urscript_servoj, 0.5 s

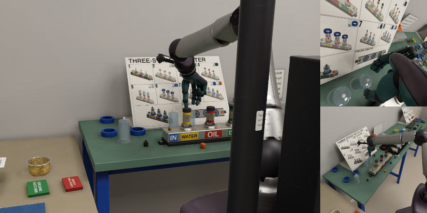R joints 22 33 26 76 -52 62 79, 643 -138 109, 0 0 -100, 50 -87 0, 50, tips 15 14 124, 23 79 125, 6 80 125, -10 40 66, -21 39 59. Torso joints 583. Base. Camera -508 519 409, 88 -41 -23, -41 -91 2
servoj([0.3876, 0.5721, 0.4508, 1.3310, -0.9054, 1.0754, 1.3731])
rq_move(122)
set_thumb([0.015, 0.014, 0.124])
set_index([0.023, 0.079, 0.125])
set_middle([0.006, 0.080, 0.125])
set_ring([-0.010, 0.040, 0.066])
set_little([-0.021, 0.039, 0.059])
set_torso([0.583])
set_base([0.000, 0.000, 0.0000])

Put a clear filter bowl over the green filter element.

servoj([0.3640, 0.6108, 0.4105, 1.3900, -0.9490, 1.0014, 1.4565])
rq_move(153)
set_thumb([0.015, 0.020, 0.124])
set_index([0.023, 0.073, 0.125])
set_middle([0.006, 0.073, 0.125])
set_little([-0.022, 0.039, 0.059])
set_base([0.000, 0.000, 0.0001])
